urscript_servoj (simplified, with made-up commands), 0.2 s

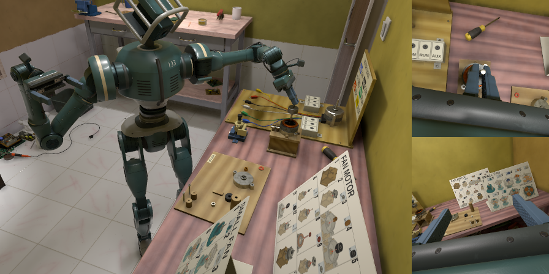R joints 1 43 76 138 -69 86 -1, 282 -352 380, 85 53 -7, 53 -85 -2, 110. L joints 92 94 -73 122 -112 89 61, 408 487 239, 49 34 -80, 59 -81 1, 7. Torso joints 472. Base. Camera 1212 -329 804, -73 37 -57, 44 90 3
right: servoj([0.0247, 0.7555, 1.3197, 2.4166, -1.1980, 1.4965, -0.0176])
right: rq_move(0)
left: servoj([1.6099, 1.6380, -1.2655, 2.1252, -1.9535, 1.5574, 1.0612])
left: rq_move(239)
set_torso([0.472])
set_base([0.000, 0.000, 0.0000])

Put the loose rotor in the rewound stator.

left: servoj([1.5774, 1.6533, -1.2906, 2.1418, -1.9800, 1.5118, 1.0836])
left: rq_move(240)
set_base([0.000, 0.000, 0.0001])
